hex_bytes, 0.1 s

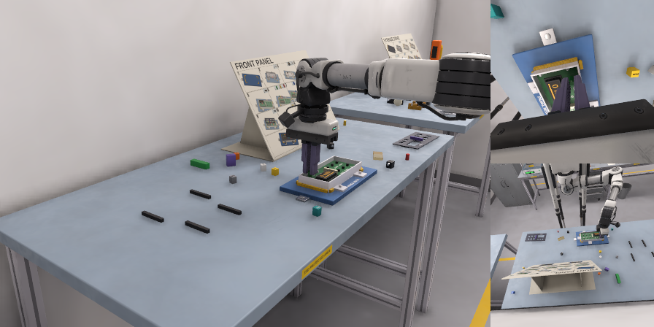R 153 367 994, 0 100 -1, -79 1 61, 8. Base. Camera 416, 0 34 94, 100 0 0

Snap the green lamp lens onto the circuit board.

800800800800800800C94800800800
